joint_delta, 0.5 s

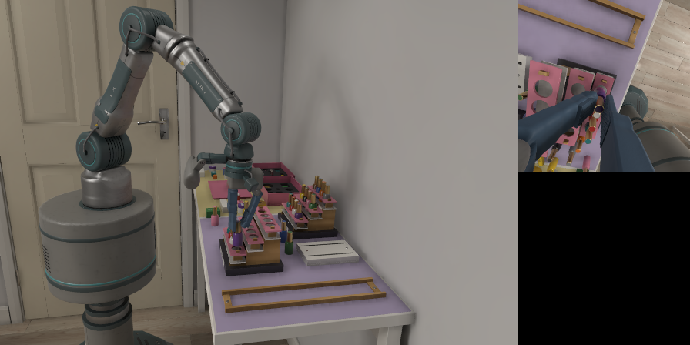R joints 65 26 107 -2 49 -132, 238 -465 902, -4 1 -100, -93 37 4, 12. Torso joints 100. Base. Camera -228 -1253 1305, 54 80 -28, 83 -55 3

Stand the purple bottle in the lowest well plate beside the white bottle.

R503519512499469499488 B500500500
